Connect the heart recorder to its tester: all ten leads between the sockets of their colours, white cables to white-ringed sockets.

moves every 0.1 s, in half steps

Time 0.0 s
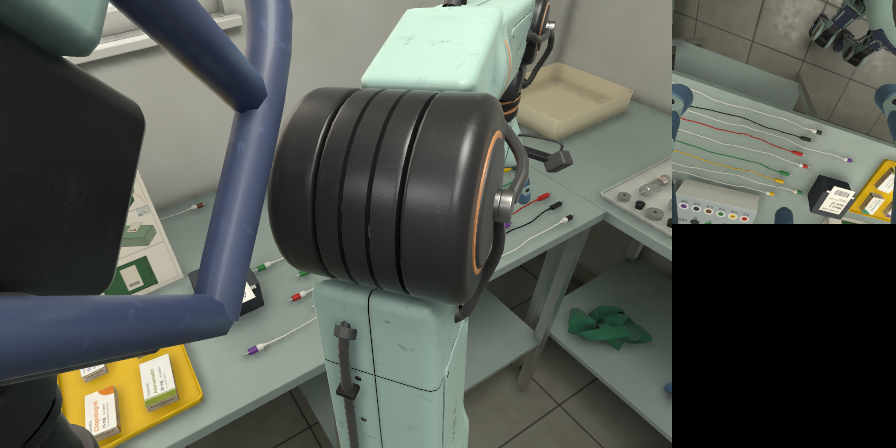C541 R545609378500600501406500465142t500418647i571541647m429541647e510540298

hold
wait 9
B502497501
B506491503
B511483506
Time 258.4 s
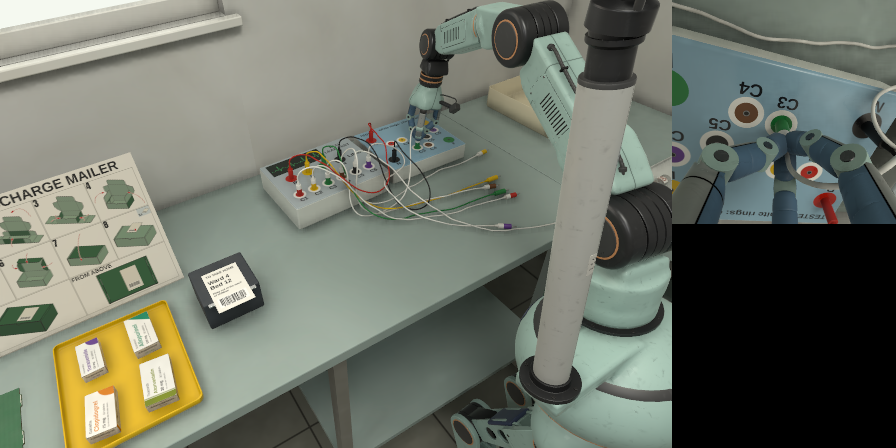C541 R550675541486599497404486476000t500496646i506505647m492506647e586582467

R498512500t500505498i491494495m509494495
R498504500t500504498
R498496500i492495496m508495496
Rt500503498i493495496m507495496
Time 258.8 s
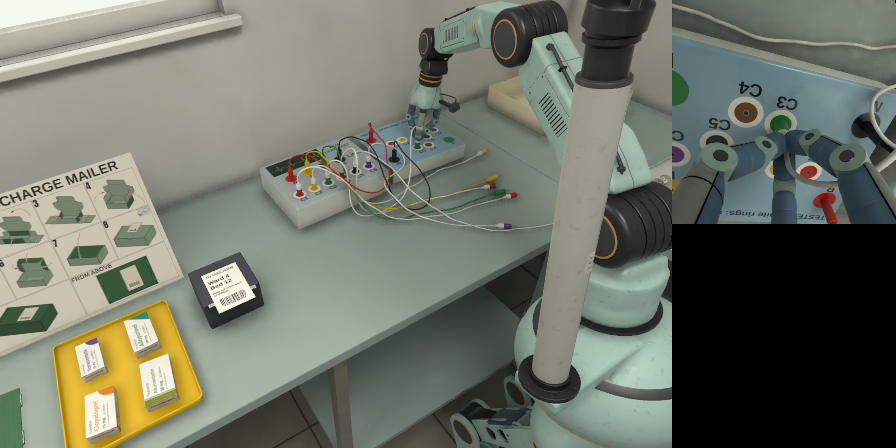C541 R550675541487599496404486477000t500495646i507504647m491505647e586582467

Rt500504498
Ri493496496m507496496
hold
R500498502t500504498
Rt500500498i497499497m504498497
R500494500t500493500i504503499m497502499
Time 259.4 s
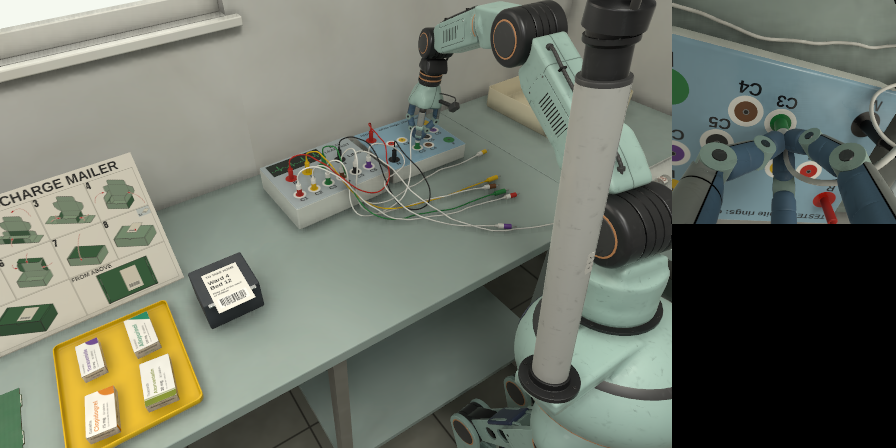C541 R550674541487599496404486476001t500493647i507504648m491505647e586582467

R500482500t500488500i509506499m493504499
R500466498502500498500t500488501i510506500m492505500
R505452490501500492500t500493500i507504500
R514444477503502484500m497502500
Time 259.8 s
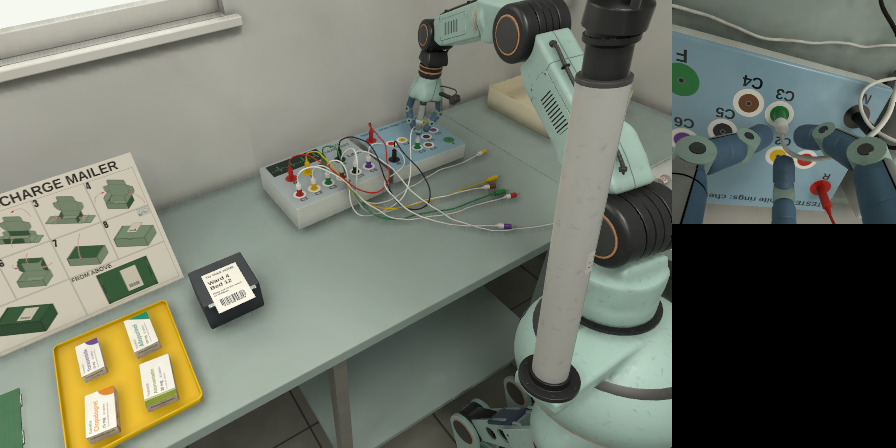C541 R551668541489599497403489476021t500481647i516509647m484509647e586579464

R528450455505504469500
R540462434508504455500
R546480424510504449500
R547496424509504447500
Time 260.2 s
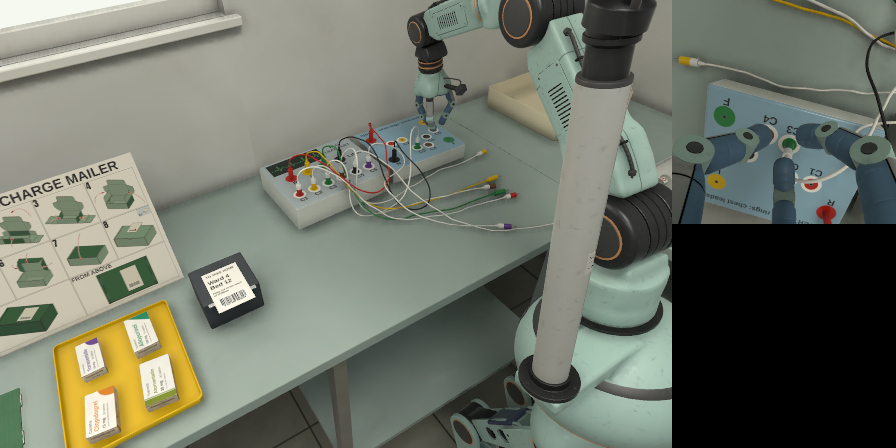C541 R559659528517598503404518480023t500481646i517509646m483510646e584567453

R549510423509506447500
R547520424509506447500
R544532428508504449500
R540542434508504453500
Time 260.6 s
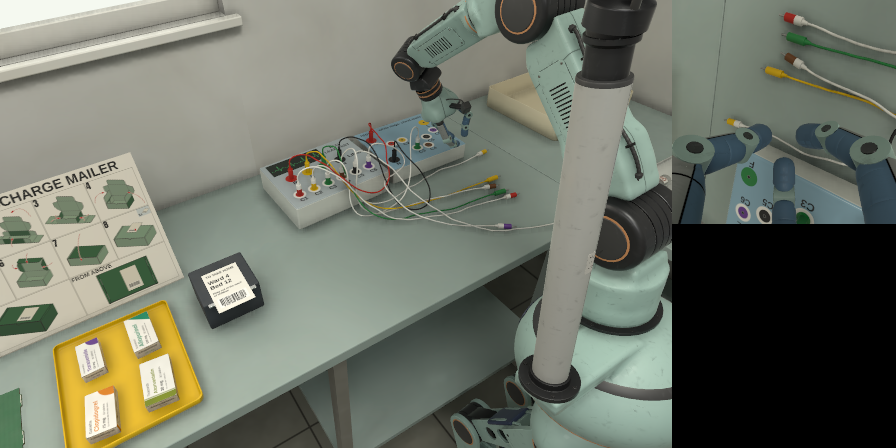C541 R570662514549587509414550485023t500481646i517510646m483510646e579563446

R532546451507504461500
R521544466504502472500
R511528483503502484500
R504510496
